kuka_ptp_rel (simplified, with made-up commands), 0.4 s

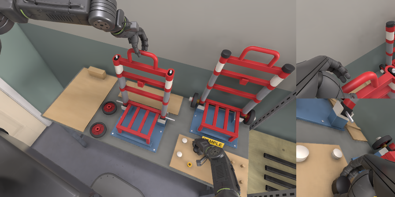R joints 36 46 -69 55 114 -28 -67, 515 -335 24, 0 0 -100, 75 66 0, 31, tips 13 15 104, 20 58 105, 5 59 105, -8 34 55, -18 33 50. L joints 119 28 -107 97 84 -61 85, 568 20 507, -3 -30 -95, -100 -8 5, 29, tips 13 -18 105, 20 -60 105, 6 -61 106, -8 -34 51, -18 -33 47. Torso joints 821. Base. Camera 162 -223 890, 50 27 -83, 47 -88 0

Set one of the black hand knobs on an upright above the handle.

R: PTP_REL {A1 3.33, A2 5.82, A3 -4.16, A4 10.07, A5 -5.39, A6 1.25, A7 10.70}
R: GRIP(13.6)
R: SET_thumb({thumb_x 0.7, thumb_y 11.4, thumb_z -3.0})
R: SET_index({index_x -0.8, index_y -6.1, index_z -2.1})
R: SET_middle({middle_x 0.0, middle_y -6.9, middle_z -2.6})
R: SET_ring({ring_x 0.0, ring_y 0.0, ring_z -2.0})
R: SET_little({little_x 1.1, little_y 1.0, little_z -2.1})
L: PTP_REL {A1 2.00, A2 1.63, A3 1.93, A4 -1.11, A5 2.85, A6 -2.04, A7 -3.45}
L: GRIP(29.5)
L: SET_ring({ring_x 0.1, ring_y -0.5, ring_z 3.2})
L: SET_little({little_x -0.1, little_y -0.7, little_z 1.6})
